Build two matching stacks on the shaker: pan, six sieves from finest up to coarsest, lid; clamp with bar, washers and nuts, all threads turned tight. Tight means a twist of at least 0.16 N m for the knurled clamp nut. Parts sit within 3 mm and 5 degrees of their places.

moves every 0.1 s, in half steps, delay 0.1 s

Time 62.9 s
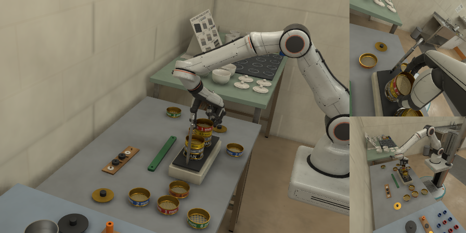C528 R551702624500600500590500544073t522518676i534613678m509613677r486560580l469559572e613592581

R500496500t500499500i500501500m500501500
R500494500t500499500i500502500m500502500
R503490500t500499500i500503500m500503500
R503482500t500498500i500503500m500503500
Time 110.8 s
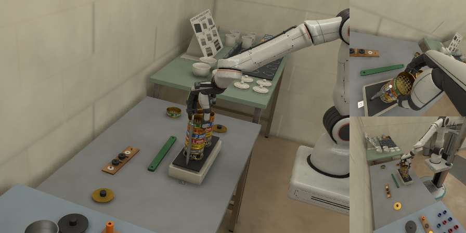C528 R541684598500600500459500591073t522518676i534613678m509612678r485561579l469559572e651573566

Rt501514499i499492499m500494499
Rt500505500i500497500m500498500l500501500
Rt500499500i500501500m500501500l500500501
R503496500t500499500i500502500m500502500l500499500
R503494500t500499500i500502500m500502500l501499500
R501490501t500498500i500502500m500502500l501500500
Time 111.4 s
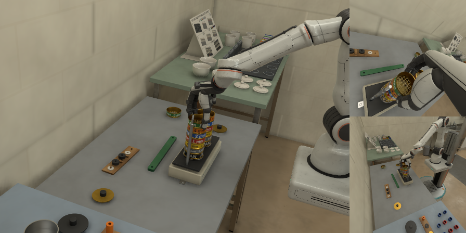C528 R541684598500600500459500591077t522516677i533615678m509614678r485561579l468559572e652573566

R501484501t500495500i500505500m500506500r500499502l501499502
R501462504t500491500i500510500m500511500l502497504
R500440514500502500500t499493500m500509500r501497508l501498507
R492428547500504500500r500498506l501499505
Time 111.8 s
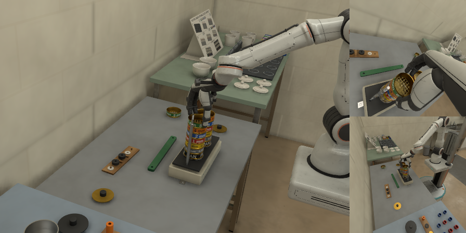C528 R541678599500600500459500591091t522509677i534622678m509622678r485560582l469557575e655572566

R486436580499506499500r501496506l500499503
R481462607499506499500r500498505l500500502
R478488618500508500500l501500502
R480512623501508501500t500501500r500500503l501500502
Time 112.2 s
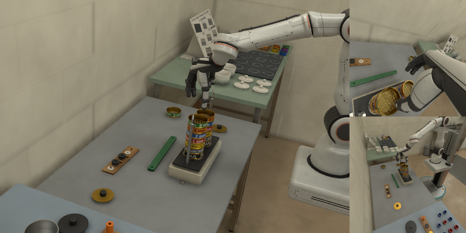C528 R538667614500600499463501593097t521507677i534625678m509625678r486556589l469556579e652572568

R480528617503508500500r500501502l501500502
R480540617504510501500r500501502l500500503
R481546616503510503500r500501502
R483550614503510503500l500500502
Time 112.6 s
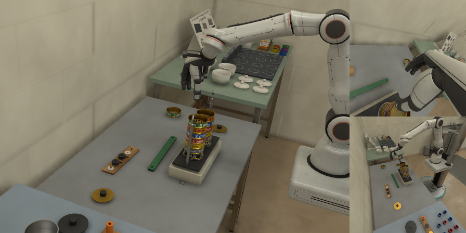C528 R533672640501600499469501595096t521508677i534625678m509625678r486556592l470556582e640576576

R484550613504510501500
R484552613504510501500
R484554610503510503500
R484556610503510503500
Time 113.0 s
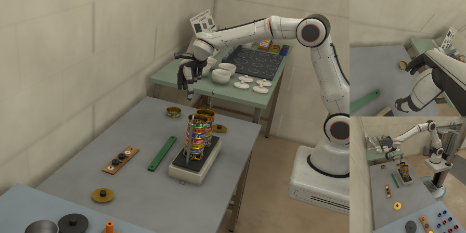C528 R528683665501600499476502597096t521508677i534625678m509625678r486557594l469556584e627585588

R484558610504510501500
R484560610504510501500
R484564607503510503500
R486568606503510503500
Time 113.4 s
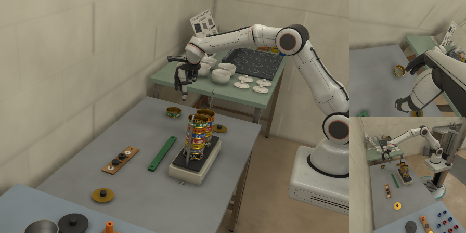C528 R525696689501600498483502599096t521508677i534625678m509625678r486557594l469556584e616599602

R487572602504510501500
R487576593506508503500
R487576582506506503500
R489574563504506501500
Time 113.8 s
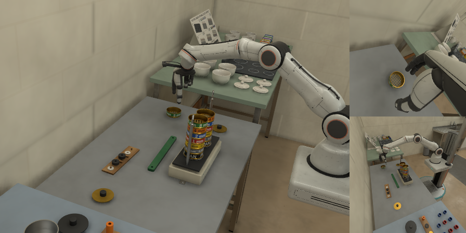C528 R522711711501600498490502599096t521508677i534625678m509625678r486557594l469556584e608620616

R492568541
R495556521503502503500
R498540507503502503500
R497520500
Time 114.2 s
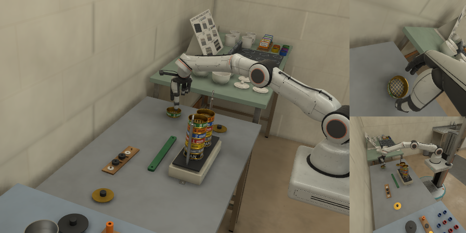C528 R520726722501600499492501600096t521508677i534625678m509625678r486557594l469556584e604640623

hold
hold
hold
hold
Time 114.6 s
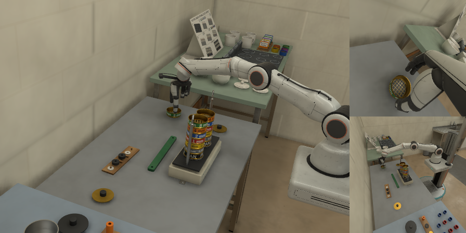C528 R520729722500600500493500600096t521508677i534625678m509625678r486557594l469556584e604642623

hold
R501498496
hold
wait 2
R500512497t500505500i500494500m500494500
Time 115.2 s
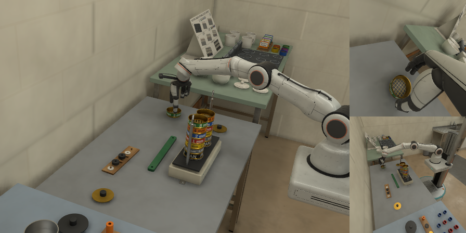C528 R520729722500600500493500600096t521508677i534625678m509625678r486557594l469556584e604641623

R500528497t500511500i500489500m500489500
R501536499t500512500i500488500m500488500
R500532500t500511500i500495500m500495500
R500520500t500503500i500495500
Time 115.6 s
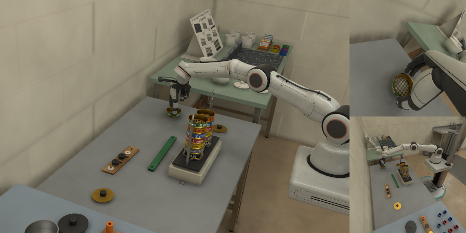C528 R520734722500600500493500600077t521517677i534615678m509615678r486557594l469556584e603645623

R501512499i500499500m500498499
Rt501508500i500495500m500493499r500501497l501500497
Rt501516498i499493499m500491498r500500496l501501496
Rt501517498r500500496
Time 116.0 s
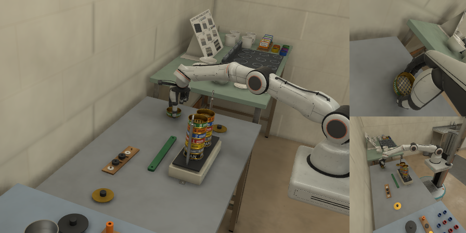C528 R519737722500600500493500600075t521518677i534613678m509614678r486557593l470556584e603647623

Rt501519498i499491499m500490498r499500496l501501496
Rr499500496
Rr500500496l500501497
R503494497r500501496l500501497
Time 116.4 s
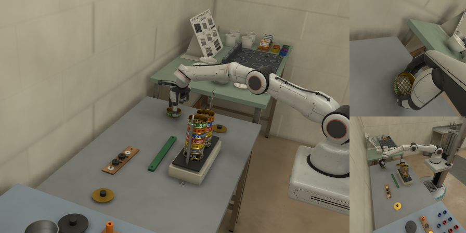C528 R520737722500600500493500600073t522519677i534612678m509614678r486557587l470557578e603647623

R501470496500502500500
R502440490500506500500t500518498r500501496l500501497
R500410472500514500500
R504400449500520500500r500501497l500501497
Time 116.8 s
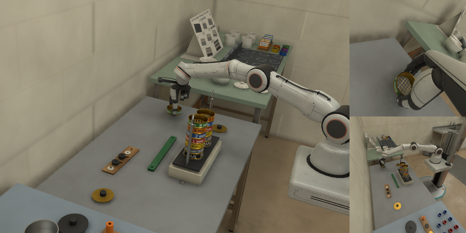C528 R520731721500600500495500600073t522519677i534612678m509613678r486558583l469558575e603643623

R504396432501524499500
R507400424500526497500r499502498
R507408415499528499500
R508412411499532499500
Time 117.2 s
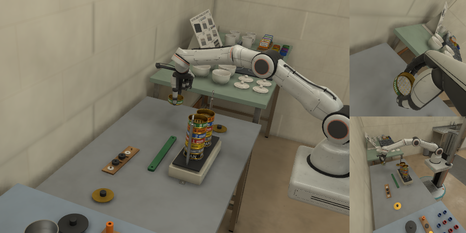C528 R520711708499600501512499599073t521519677i534612678m509613678r486559580l469559572e604625614

R510414407497534497500
R511418405497534497500
R514422403497534497500
R517426400497534497500
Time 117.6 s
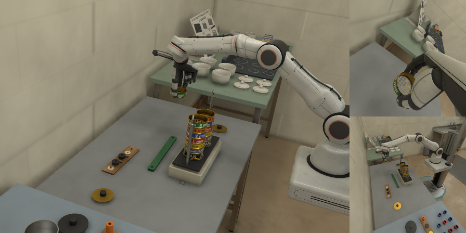C528 R522692689498600501536500593073t521519677i534612678m509613678r486560580l469559572e604612604

R519430398497536497500
R521436399497536497500
R523440397497534497500
R527442393497534497500
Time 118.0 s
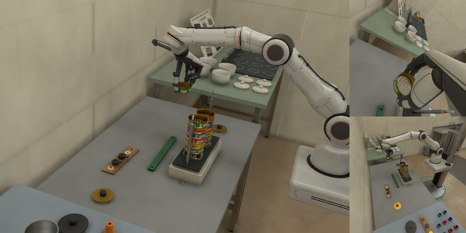C528 R526676665498600501562500579073t521519677i534612678m509613678r486560580l469559572e606603592

R533448390497534497500
R539456390497532497500
R546470395497530497500
R554486398496528496500
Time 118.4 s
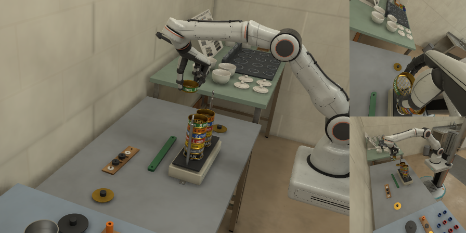C528 R533666642498600502579500561073t521519677i534612678m509613678r486560580l469559572e611595583

R565514415496524496500
R569540436497520497500
R559558463497516497500
R538558488
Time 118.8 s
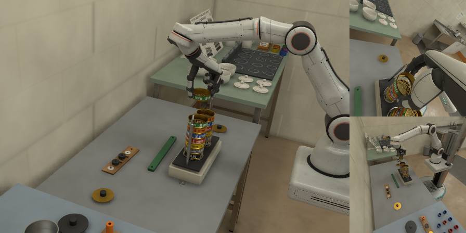C528 R545669626499600501588500548073t521519677i534612678m509613678r486560580l469559572e618588579

R523552500497504497500
R510538502
R504520501
R503504500
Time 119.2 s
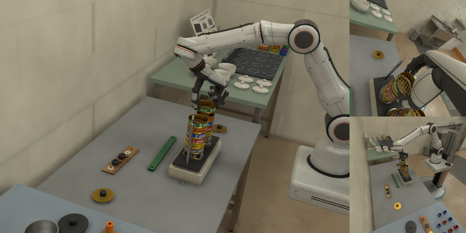C528 R550680625500600501590500545073t521519677i534612678m509613678r486560580l469559572e619588579

R503498500499500501500
hold
R503498500
hold
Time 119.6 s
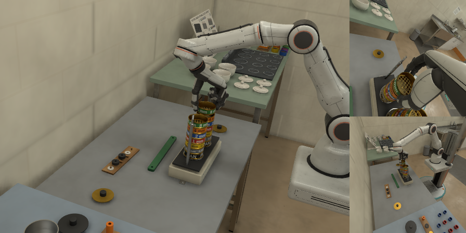C528 R550681625500600500590500544073t521519677i534612678m509613678r486560580l469559572e619588579

hold
hold
R504498501
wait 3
R500504500
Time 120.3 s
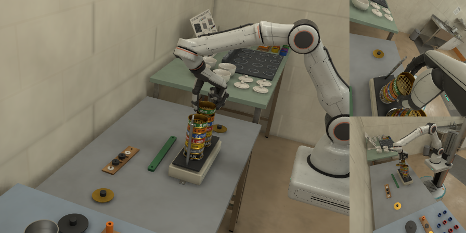C528 R551681625500600500590500545073t521519677i534612678m509613678r486560580l469559572e619587579

R501510499
R503510500
R503508500
hold
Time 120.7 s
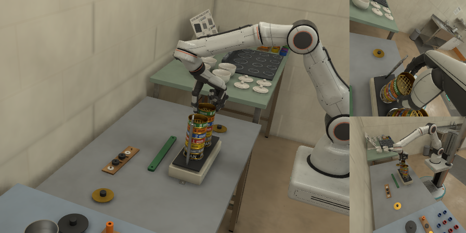C528 R550683625500600500590500545073t521519677i534612678m509613678r486560580l469559572e619588579

hold
hold
Rt501514499i499494500m500493500r500501499
R503496500t500505500i500498500m500497500r500501500
Rt500499500i500501500m500501500r500499500
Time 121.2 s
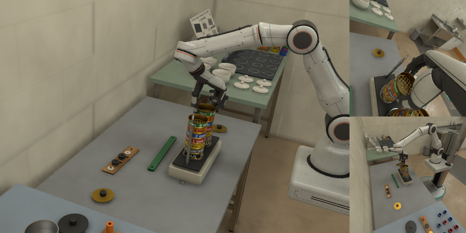C528 R550684625500600500590500545073t521519677i534612678m509614678r486560580l469559572e618588579

R503494500t500499500i500501500r500499500
R501490501t500498500i500502500m500502500
R501484501t500498500i500502500m500502500
R503472500t500495500i500506500m500506500r500500502l500499502
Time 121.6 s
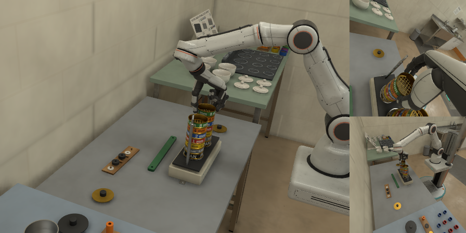C528 R550683625500600500590500545077t521516677i534614678m509615678r486559580l469559572e619588579

R503460500i500506500r500497504
R503466500i500505500r500498508l501497507
R501480501r500499506l501499504
Rr500500504l501498508
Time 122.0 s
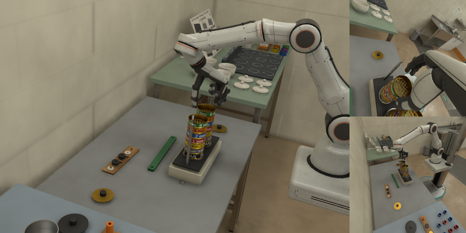C528 R551675625500600500590500545088t521512677i534621678m509621678r486557586l469557577e620587579

R501498499r500500503
Rr500500503l501499506
Rr500500503l501500502
R506498503t500503500i500497500m500497500r500500504l501500502
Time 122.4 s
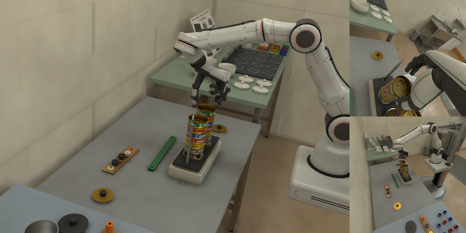C528 R550675625500600500590500545088t521511677i534621678m509621678r486557590l469556583e620587579

R521492519t500508500i500492500m500492500
R538486539t500512500i500488500m500488500
R547488569t500511500i500488500m500488500
R544494594500502500500t500510500i500488500m500488500
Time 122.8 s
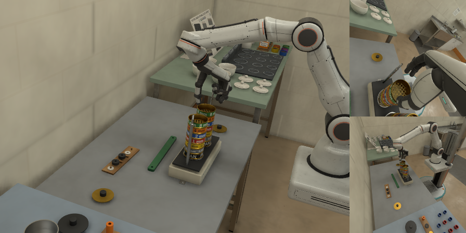C528 R554674629500600500589500545074t521518677i534613678m509614678r486557593l470556585e623585580

R527512605t500509500i500489500m500489500
R510526610501502499500t500509500i500495500m500495500
R501542608t500499500i500499500m500499500
R503554606503502500500t500503499i500497499m500497499r500500499l500500499
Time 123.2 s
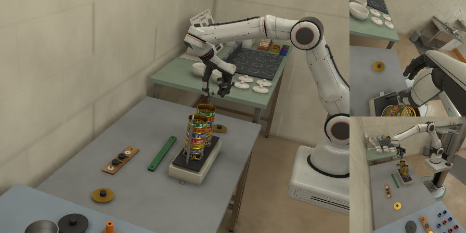C528 R560676650500600499590500544049t521530677i534600678m509600678r486557594l470556585e623587588

R511564595t500501500i500498500m500497500r500500501
R521572588501502501500t500503500m500499500r499500500
R533578580t501509499i499496500m500497499r500501498l500500498
R541580571t500501500i499500500m501500500r500501500l500500501
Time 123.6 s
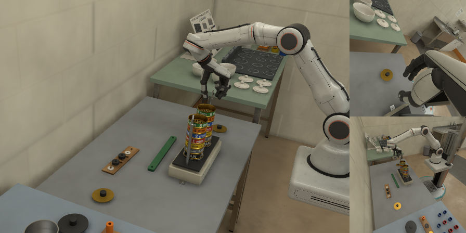C528 R562690672501600499591500542045t521532677i534598678m509598678r486557594l470556584e617597600

R549584562504502501500t500506499i500497499m500497499r500500499l501500499
R550588552t499498501i501502500m500501501r500500502l501500501
R547590540
R541588530r500500501l500500501
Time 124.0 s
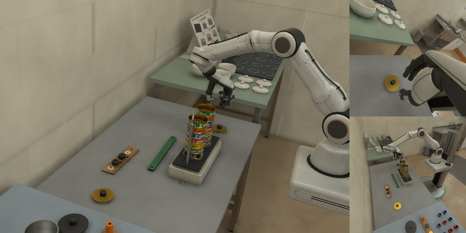C528 R573711688500600499591500541039t521536676i534597678m509597678r486557593l470556584e617604610

R532580519t500499500
R520568509
R510550502501502501500
R504538499
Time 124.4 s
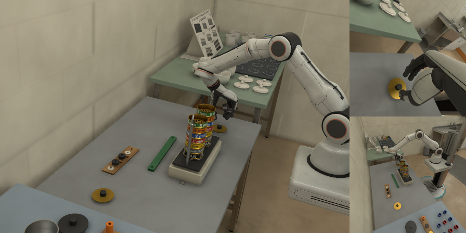C528 R578726692500600500591500541042t521535677i534598678m509598678r486557594l470556585e616608614

R501516499
R500504497
hold
hold
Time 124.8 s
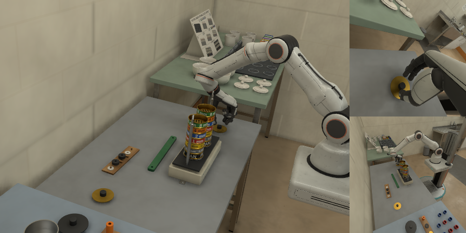C528 R579731692500600500592500540042t521535677i534598678m509598678r486557594l470556585e615610615

hold
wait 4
R501508499t500506500i500495500m500494500
R500518497t500512500i500490500m500488500
R500522497t500513500i500489500m500488500
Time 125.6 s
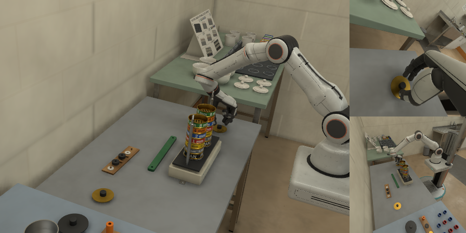C528 R579733692500600500592500540037t521537677i534596678m509595678r486557594l470556585e614611615

R501520499t500512500i500488500m500489500
R501514499t500504500i500495500m500494500
R501506499t500499500i499495500m500499500
Rt501507498i499498499m500497498r500500499l500500499
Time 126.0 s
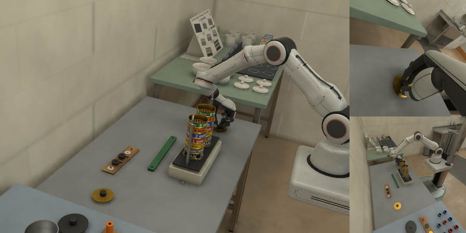C528 R578737692500600500592500540016t521547677i534585678m509584679r486557594l470556585e613613616

R501500499t501514496i499496498m500494497r500500496l501500496
R501500499t502517495i499495498m500493497
Rt501513496i499496498m500494497r500500496l501501496
Ri499495498r500500496l501501496
Rm499494497r500500496
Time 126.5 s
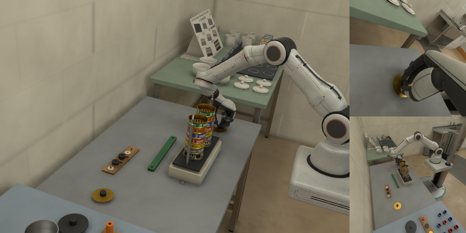C528 R578737692500600500592500540014t522549677i534585678m509584678r486557590l470556581e613613616

R501494499r500501496l501501497
R501470499r500501496l500501497
R500438497
R499406493t501513496r499501496l500501497
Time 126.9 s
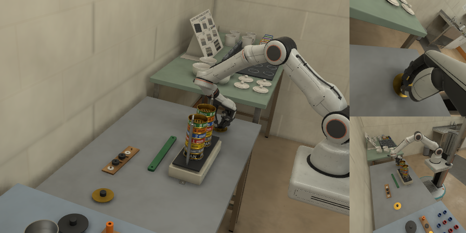C528 R579735692500600500591500540014t522549676i534585678m509584678r486558585l470557576e614612616

R497388486t501512497m500494498l500501497
R495382480499498499500t501514495i498493498m500493497r499501497
R492380472t501515495m500492497r500502498l500501498
R488382462t501516495i498492498
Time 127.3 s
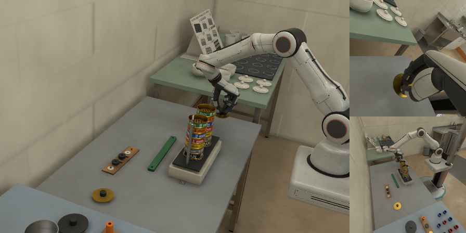C528 R577709688499600500591501541014t522549676i534585678m509584678r486559581l469559573e621598607

R484384454501498499500r500502499
R481386446
R478392440
R474398433
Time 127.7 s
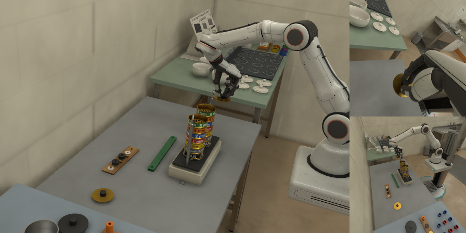C528 R574687680500600501591500542014t522549676i533585678m509583678r486561579l469559572e625591600

R473404426
R470412417499498499500
R465420412
R461434405
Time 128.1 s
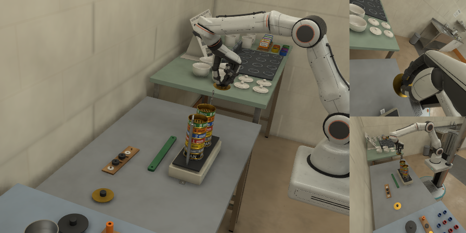C528 R568666664500600501590500543014t522549676i533585678m509583678r486561579l469559572e628585591

R456446397497498500500
R454468392
R452494393
R455530405
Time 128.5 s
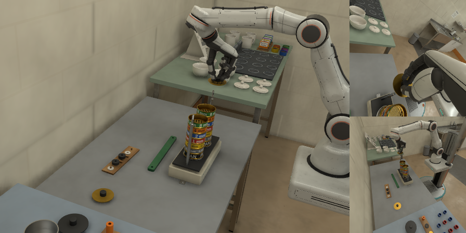C528 R559655642500600501590500544014t522549676i533585678m509583678r486561579l469559572e627583583

R463556422
R475570449
R486570471497498500500
R496556490
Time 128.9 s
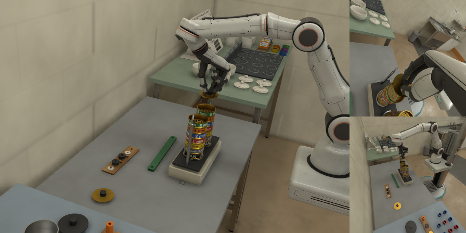C528 R551665625501600501590499544014t522549676i533585678m509583678r486561579l469559572e622586578

R501538496
R503520500t500516495
R503504500
hold
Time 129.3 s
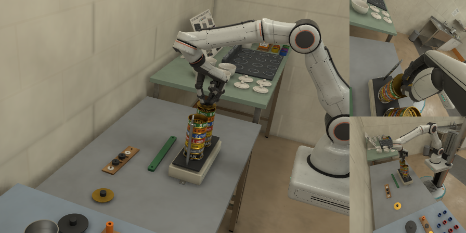C528 R550674624501600500590499545014t521549676i533585678m509583678r486561579l469559572e620587578

Rt499510497i499495498m500495498
hold
hold
R503498503t500511497
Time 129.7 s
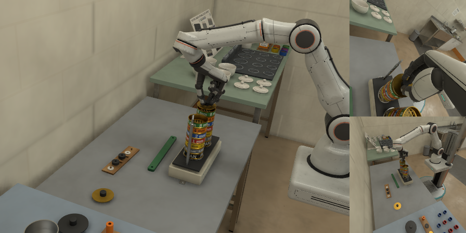C528 R550674624500600500589500545014t520549676i533584678m509584678r486561579l469559572e620587578

hold
hold
hold
R504506499
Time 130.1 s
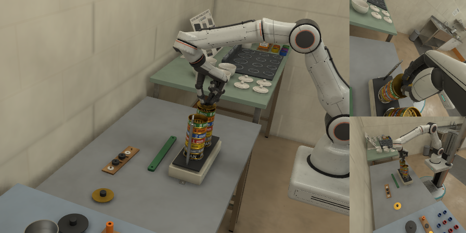C528 R550674624500600500589500545014t520549676i533584678m509584678r486561579l469559572e620587579

R504514499
R503514500
R503508500
hold
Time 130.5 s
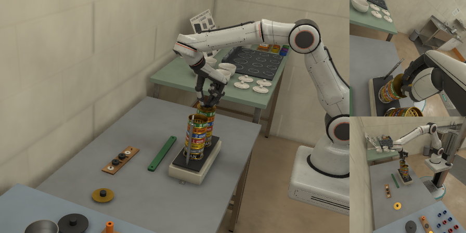C528 R550677624500600500589500545014t520549676i533584678m509584678r486561579l469559572e619587579

R503500500
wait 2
R503498500t501508498i500496499m500496498
R503496500t500503499i500499499m500498499
Rt500499500i500501500m500501500
